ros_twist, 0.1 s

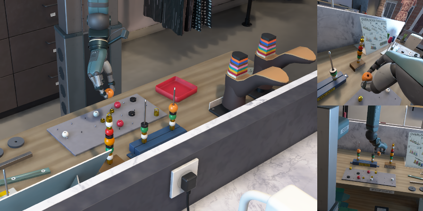R 533 -210 170, 37 23 -90, 54 -84 0, 14, tips 15 26 124, 15 66 125, 7 44 64. Base. Camera 1838 -828 1048, -72 44 -54, 50 86 4

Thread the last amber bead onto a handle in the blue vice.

twist: {linear: {x: 0.183, y: 0.103, z: 0.117}, angular: {x: -0.02, y: 0.01, z: 0.33}}
gripper: {position: 0.000}
thumb: {thumb_x: 0.000, thumb_y: 0.000, thumb_z: 0.000}
index: {index_x: 0.000, index_y: 0.000, index_z: 0.000}
middle: {middle_x: 0.000, middle_y: 0.010, middle_z: -0.015}
cmd_vel: {linear: {x: 0.000, y: 0.000}, angular: {z: 0.00}}
